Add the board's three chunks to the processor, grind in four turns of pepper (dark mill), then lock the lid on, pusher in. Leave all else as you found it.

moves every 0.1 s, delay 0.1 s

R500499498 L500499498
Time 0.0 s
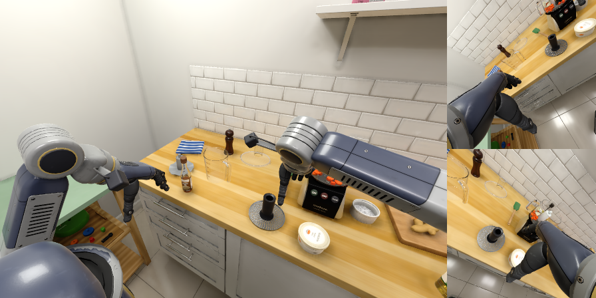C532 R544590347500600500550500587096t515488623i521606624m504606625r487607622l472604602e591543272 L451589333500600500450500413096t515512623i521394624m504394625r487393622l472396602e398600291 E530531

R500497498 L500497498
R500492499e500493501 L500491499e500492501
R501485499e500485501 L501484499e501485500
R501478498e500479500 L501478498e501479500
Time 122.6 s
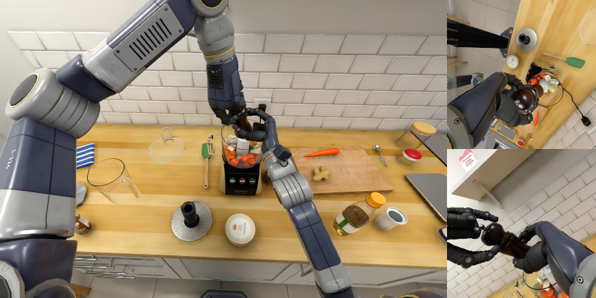C546 R509581354422507562556466575036t514521624i524571626m507572625r490543556l478542551e562634247 L503563350549567555526428564064t515492624i524413626m506413625r490458560l478459554e426543312 E502546

L500499498500499499500i500502500m500502500r500501504l500500503
L500499498497490497500r500501504
L501499498494478495500l500500502
L503499497490464492500r500500502e502501501
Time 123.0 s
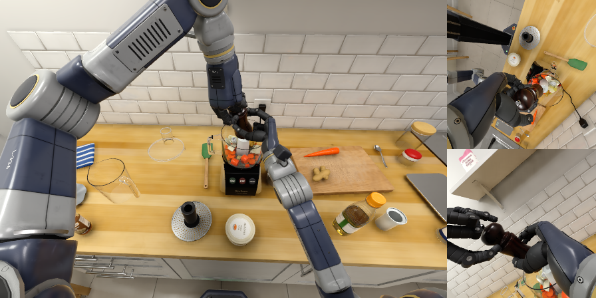C546 R509581354422507562557466575036t514521624i524571626m506571625r490543556l478542551e562634247 L503563350545567558517429568063t515493624i524414626m506414625r490459565l478460558e426543312 E502546

L504498497487453489500
L505498498486448487500e500499500
L505498499485446487500e499497499
L503497500485446487500e497496498
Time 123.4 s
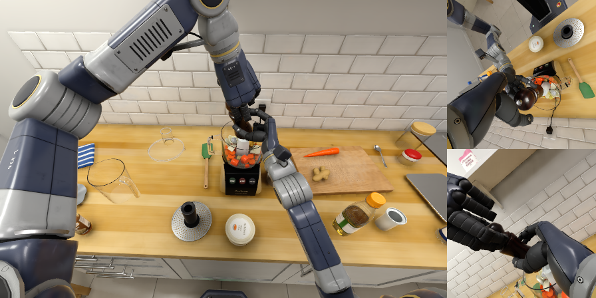C546 R509581354422507562557466575036t514521624i524571626m506571625r490543556l478542551e562634246 L504564350512575565455446571063t515493624i524414626m506414625r490459566l478461559e427543312 E502546

Rt504522495 L503497501485446487500
L502498502486446487500e497496498
L502498503486447487500
L500498503485447486500e496493497
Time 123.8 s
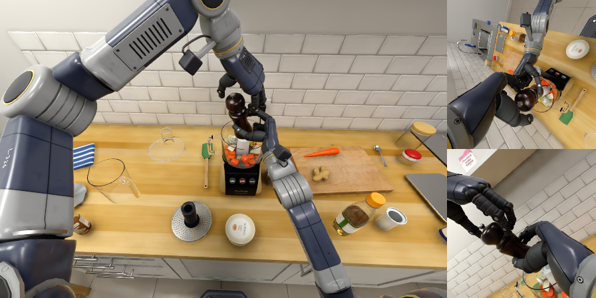C546 R509581354422507562557466575036t515520624i524571626m506571625r490543556l478542551e562634246 L504563350481589543407471520063t515493624i524414626m506414625r490459566l478461559e426541311 E502546

L500498503485446486500
L499498503486446487500
L498499502486446487500e496491496
L497499502485446487500
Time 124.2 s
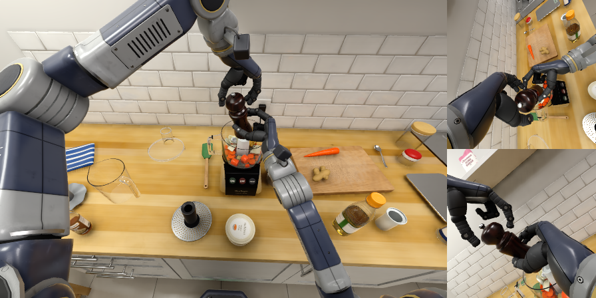C546 R518582356422507562556466575036t515520624i524571626m506571625r490543556l478542551e571635248 L513564353481598504416486448063t515493624i524414626m506414625r490459566l478461559e433539312 E502546

L496500501485447487500e501501501
L496500501485447487500
L496500500485446487500
L495500499485446487500
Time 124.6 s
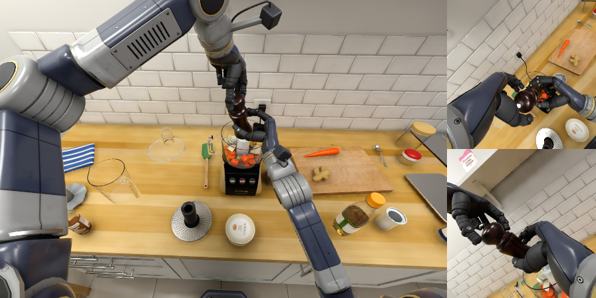C546 R509581354422507562557466575036t515520624i524571626m506571625r490543556l478542551e562634246 L503563351515596475484477404063t515493624i524414626m506414625r490459566l478461559e424537310 E502546

L495501498485446488500e500496498
L495501497485446488500e501495498
L496501496485447487500e501497499
L497501496485447487500e501499500
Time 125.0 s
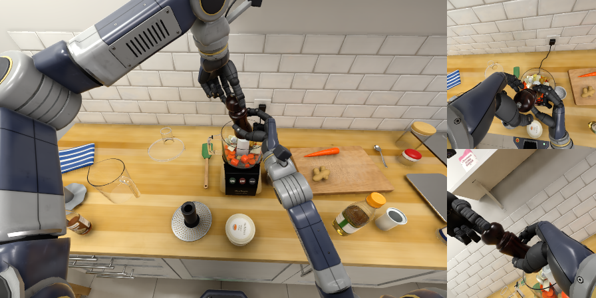C546 R518582356422507562556466575036t515520624i524571626m506571625r490543556l478542551e571635248 L512564352547586479544457421063t515493624i524414626m506414625r490459566l478461559e432537311 E502546

L498501495485447488500e502500501
L499500495488456490500e502501501
L500500496491468492500t500497500i500502500m500503500e502502501
L499500497495483496500t500488500i500511500m500512500
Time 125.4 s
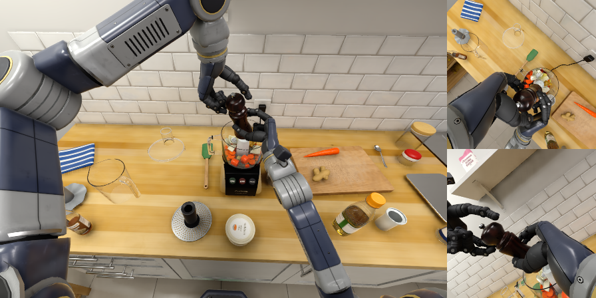C546 R518583356422507562556466575036t515520624i524571626m506571625r490543556l478542551e571636248 L512565352567574505573436475063t515493624i524414626m506414625r490459566l478461559e432536311 E502546

L500499498498494499500t500488500i500511500m500512500
Lt500489500i500511500m500512500
Lt500503500m500505500
Lt500498499i500502499m500502499
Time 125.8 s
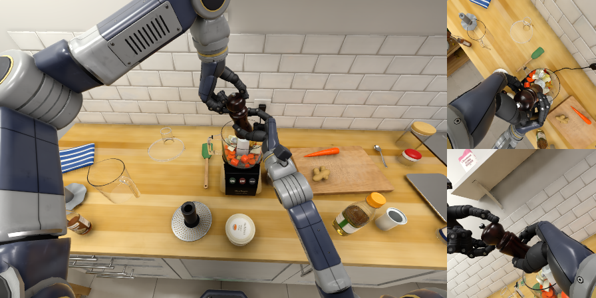C546 R518582356422507562557466575036t515521624i524571626m506571625r490543556l478542551e571635248 L511564352568573510573434485044t515484625i524425626m506424626r490459566l478461559e433536311 E502546

Lt501488498i499504499m500504498r500500498l501500499
Lt501478496i499507498m500507497r500500497l501500497
Lt501477496i499510498m500510497
Lt501478496i499512498m500512497r500500497l501500497
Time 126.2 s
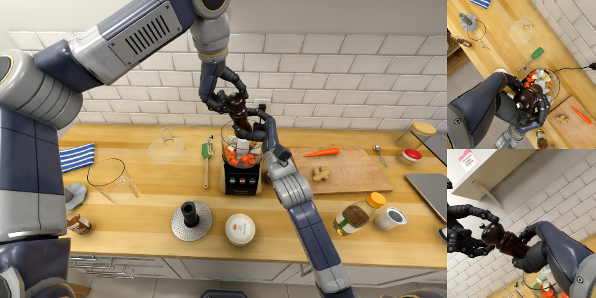C546 R509581354422507562557466575036t515521624i524571626m506571625r490543556l478542551e562634247 L503563350568573510573434485042t515483624i524426625m506425625r490460564l479461557e424535309 E502546

Lr500500497
Lr500500497l500500498
Lr500500497l500500498
hold
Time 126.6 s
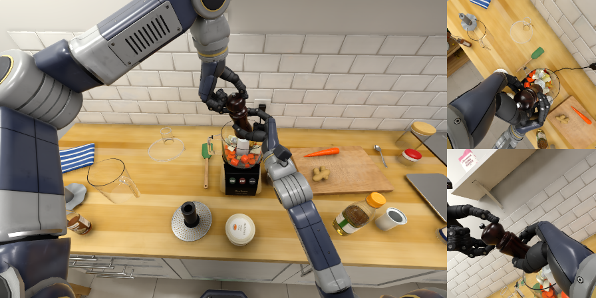C546 R509581354422507562557466575036t515521624i524571626m506571625r490543556l478542551e562634247 L503563350568573510573434485042t515483624i524426625m506425625r490460560l479460554e424535309 E502546

Lr500499497l500499498
hold
hold
Lm500511497r499499499l500499499
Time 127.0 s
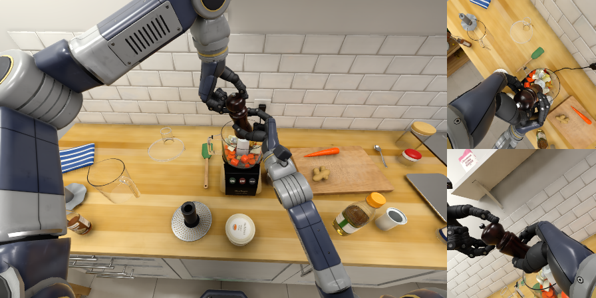C546 R509581354422507562557466575036t515521624i524571626m506571625r490543556l478542551e562634247 L503563350568573510573434485042t515483624i524426625m506425625r491459557l479460552e424535309 E502546

hold
hold
Lr500499499
hold
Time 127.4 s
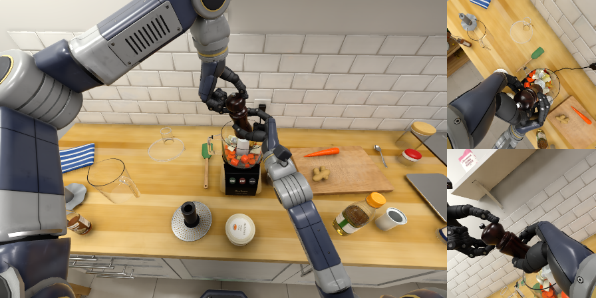C546 R509581354422507562557466575036t515521624i524571626m506571625r490543556l478542551e562634247 L503563350568573510573434485042t515483624i524426625m506425625r490458557l478459551e424535309 E502546

hold
L500500500504512502500
L500499501507525505500
Rm500491497 L501499502511538509500e500500500
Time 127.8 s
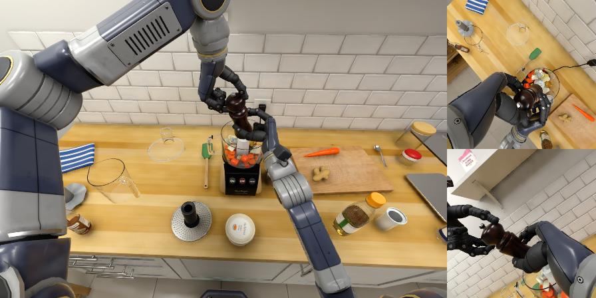C546 R509581354422507562557466575036t515520624i524571626m506571625r490543556l478542551e562634247 L503563350567574504572436474042t516483624i524426625m506425625r490457556l478459551e424535309 E502546

L503498502514548511500
L504498502515553512500e500500500
L504498501515554513500e501501501
R499499498500499500500 L504498500516554513500e500503501
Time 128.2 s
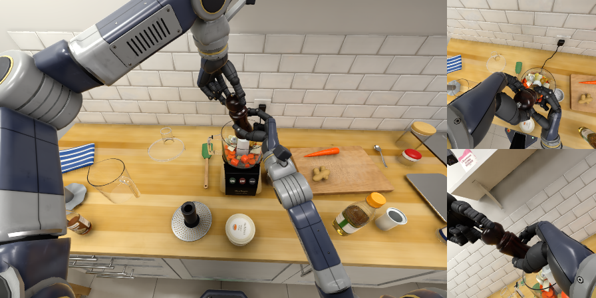C546 R518582356422507562557466575036t515520624i523571626m507571625r490543556l478542551e571636248 L512564353546586478542457420041t516483624i524426625m505426625r490457556l478459551e433536311 E502546

L505499499516554512500e500505502
L504499498515554512500e500505502
L504498497515554513500e501505502
L504499496516554513500e502508503
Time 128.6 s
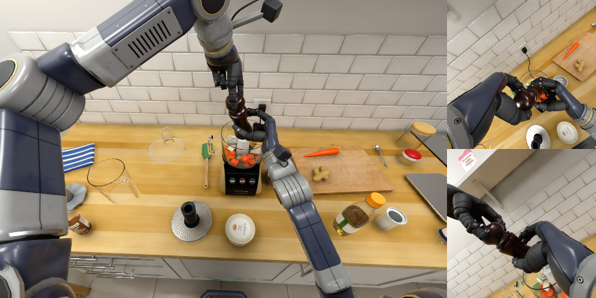C546 R509581354422507562556466575036t515520624i524571626m507571625r490543556l478542551e562634246 L503563351503598478464481409041t516483624i524427625m505426625r490457556l478459551e424537310 E502546

L504499496516554512500e502510504
R500498498 L503500495515554512500t499478495e503509504
L502500494515554512500e502508503
L501501494515554512500e503508503
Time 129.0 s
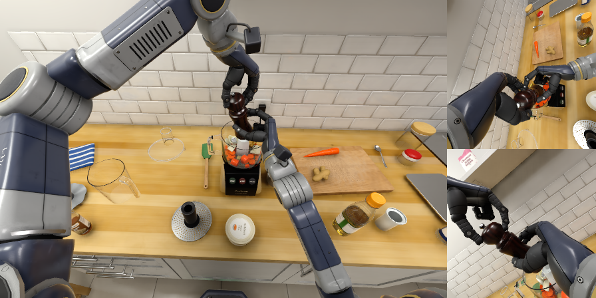C546 R509582354422507562556467575036t516520624i523571626m507571625r490543556l478542551e562634246 L504563350480598505414485451041t516483624i524427625m505426625r490457556l478459551e425540311 E502546

Rt501522494i499489497m499491498 L500501494515554513500e503509503
L499501494515554513500e504508503
L498502494515554513500e504507503
L497502495515554513500e502507502
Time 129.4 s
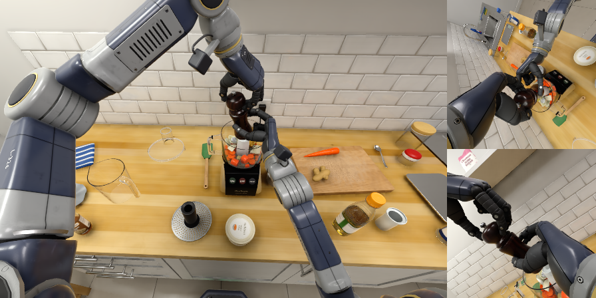C546 R509581354422507562556467576036t516521624i523572625m506571625r490543556l478542551e563634247 L504563350482588544407470522041t516483624i524427625m506426625r490457556l478459551e426542312 E502546

L496502495515554513500e503505502
L495502496515554513500t498478496m501510498e503504502
L495502498515554513500e502502501
L494502499515554514500e503499501
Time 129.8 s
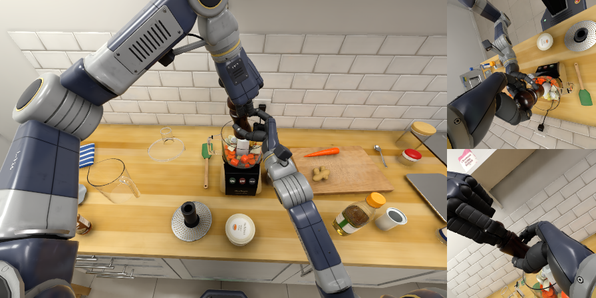C546 R509581354422507562556467576036t516521624i523572625m506571625r490543556l478542551e562634247 L504563349513574566456445571041t516483624i524427625m506426625r490457556l478459551e427545313 E502546

L494502500514552514500e501500500
Rt500521495 L495501501512543511500e501498500
L496501501509531508500
L498500500505516505500
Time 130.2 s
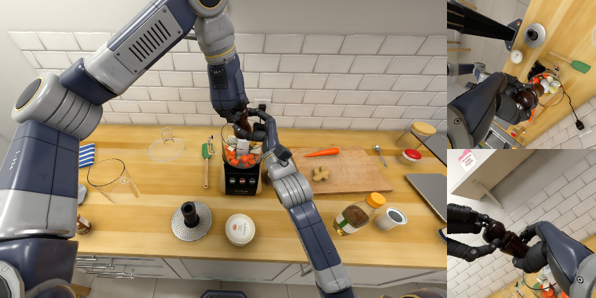C546 R509581354422507562556467575036t515521624i523572625m506572625r490543556l478542551e562634247 L503563349546567558518429568041t515483624i524427625m506425626r490457556l478459551e426544313 E502546

hold
hold
hold
hold
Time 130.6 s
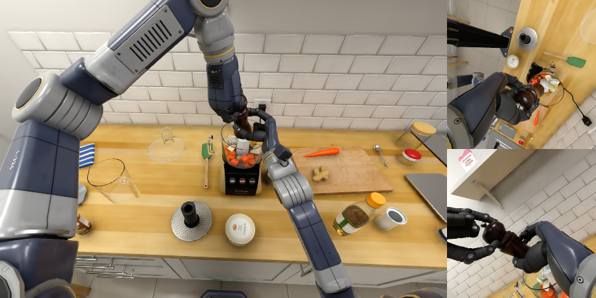C546 R509581354422507562556467575036t514521624i523572625m506572625r490543556l478542551e563634247 L503563349550567555526428564041t515483624i524427625m506425626r490457556l478459551e427544313 E502546

hold
hold
hold
hold
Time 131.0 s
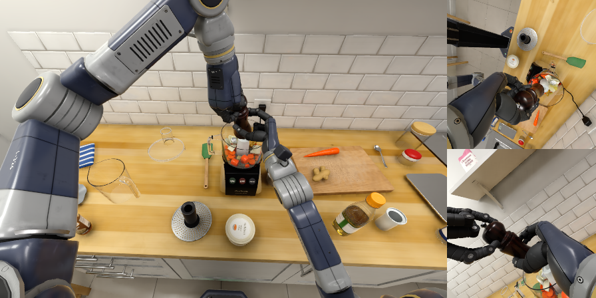C546 R509581354422507562556467575036t514521624i523572625m506572625r490543556l478542551e563634247 L503563349550567555526428564041t515483624i524427625m506425626r490457556l478459551e427544313 E502546

hold
hold
L499500500500500500500
hold
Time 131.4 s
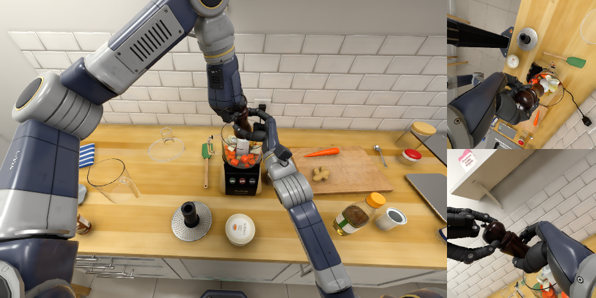C546 R509581354422507562556467575036t514521624i523572625m506572625r490543556l478542551e563634247 L503563349550567555526428564041t515483624i524427625m506425626r490457556l478459551e427544313 E502546

Lt499487498i499507499m500507498
L499500499t500498500i500501500m500501500
Lt500501500i500499500m500499500
Lt500502500i500498500m500498500
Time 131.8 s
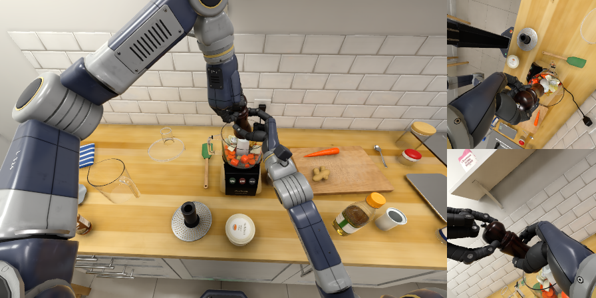C546 R509581354422507562556467576036t514521624i523572625m506572625r490543556l478542551e563634247 L503563349550567555526428564043t515484625i524426626m506424626r490457556l478459551e427544313 E502546

Lt500503500i500497500m500497500
Lt500506500i500493500m500494500r500501501l500501501
Lt500508500i499488500m500489500r500501504l500501504
Lt500506500m500490499l500501503
